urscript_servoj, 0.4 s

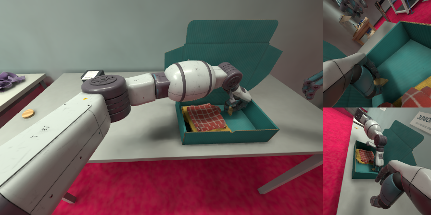R joints 104 96 -61 93 123 -78 -57, 565 -635 206, 0 0 -100, 58 81 0, 50, tips 21 23 153, 30 93 155, 6 93 154. L joints 114 -7 -89 72 75 -49 -13, 714 -425 31, 25 -2 -97, -2 100 -3, 25, tips 22 -34 153, 30 -76 154, 5 -83 156. Torso joints 333. Base. Head -5 42. Camera 247 -7 490, 74 -7 -67, -9 -100 0
servoj([1.8086, 1.6704, -1.0681, 1.6238, 2.1499, -1.3627, -0.9967]) # right
rq_move(148) # right
set_thumb([0.021, 0.023, 0.153]) # right
set_index([0.030, 0.093, 0.155]) # right
set_middle([0.006, 0.093, 0.154]) # right
servoj([1.9956, -0.1146, -1.5550, 1.2533, 1.3027, -0.8496, -0.2261]) # left
rq_move(201) # left
set_thumb([0.022, -0.034, 0.153]) # left
set_index([0.030, -0.076, 0.154]) # left
set_middle([0.005, -0.083, 0.156]) # left
set_torso([0.333])
set_base([0.000, 0.000, 0.0000])
set_head([-0.0886, 0.7340])

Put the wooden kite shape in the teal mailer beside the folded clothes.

servoj([1.9956, -0.1146, -1.5553, 1.2535, 1.3018, -0.8490, -0.2256]) # left
rq_move(157) # left
set_thumb([0.021, -0.025, 0.153]) # left
set_index([0.030, -0.091, 0.155]) # left
set_middle([0.006, -0.090, 0.154]) # left
set_base([0.000, 0.000, 0.0001])
set_head([-0.0904, 0.7322])
